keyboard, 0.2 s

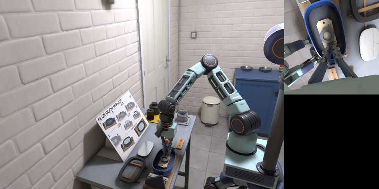R 96 733 866, 0 100 0, -92 0 40, 8. Base. Camera 1601, -2 40 92, 100 6 0

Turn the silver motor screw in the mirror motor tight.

> d3 s2 e24 x2
